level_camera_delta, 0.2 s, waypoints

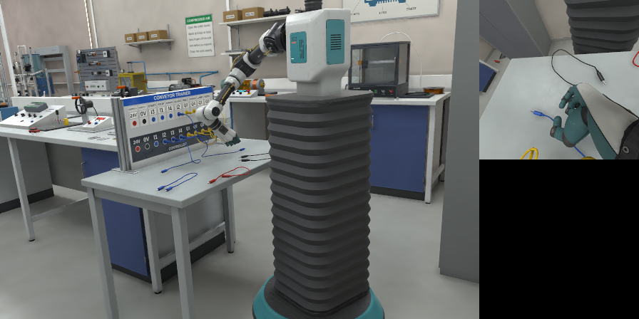R -57 402 1989, 19 62 77, 74 43 -52, 8, tips 17 30 106, 18 64 108, 7 43 74, -10 40 66, -21 39 59. Base. Camera 1256, -1 25 97, 100 6 0

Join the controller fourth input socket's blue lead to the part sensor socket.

R507503513486490488501t500500500i500500500m500499499r500500500l500500500 B500500500
